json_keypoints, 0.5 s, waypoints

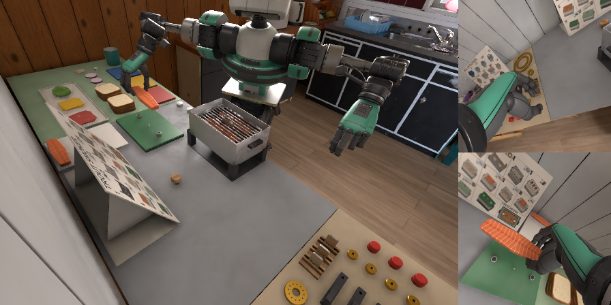R 434 -324 198, 4 7 -100, 91 -41 1, 34, tips 15 23 124, 21 72 125, 4 71 125, -13 68 121, -27 69 110. L 485 397 233, -1 0 -100, -96 27 1, 24, tips 15 -28 124, 23 -66 125, 6 -67 126, -10 -40 66, -22 -39 60. Base. Camera 1096 291 638, -72 -25 -65, -39 92 7
{"right": {"points": [429.6, -332.3, 317.2, 409.9, -313.2, 197.3, 459.1, -335.4, 197.8], "thumb": [15.3, 22.6, 124.1], "index": [20.8, 72.5, 125.0], "middle": [4.0, 70.7, 124.7], "ring": [-12.7, 68.4, 121.3], "little": [-27.2, 68.7, 109.6]}, "left": {"points": [485.6, 396.7, 352.6, 463.4, 403.0, 232.8, 505.8, 391.3, 232.4], "thumb": [14.9, -27.6, 123.9], "index": [23.4, -66.3, 125.0], "middle": [6.4, -66.8, 125.7], "ring": [-10.2, -40.4, 66.3], "little": [-21.7, -38.7, 59.7]}, "base": [0.0, 0.0, 0.000]}

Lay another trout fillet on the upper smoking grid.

{"right": {"points": [399.0, -214.0, 356.7, 386.1, -196.6, 237.1, 421.8, -212.3, 237.3], "thumb": [14.3, 37.6, 120.1], "index": [20.6, 63.4, 123.2], "middle": [3.8, 66.9, 124.0], "ring": [-12.5, 66.3, 120.8], "little": [-27.1, 68.5, 109.5]}, "left": {"points": [485.6, 396.8, 352.5, 463.5, 403.1, 232.7, 505.8, 391.4, 232.3], "thumb": [15.0, -27.4, 124.0], "middle": [6.3, -66.8, 125.6], "ring": [-10.2, -40.5, 66.4], "little": [-21.4, -38.7, 59.7]}, "base": [0.1, 0.1, 0.000]}
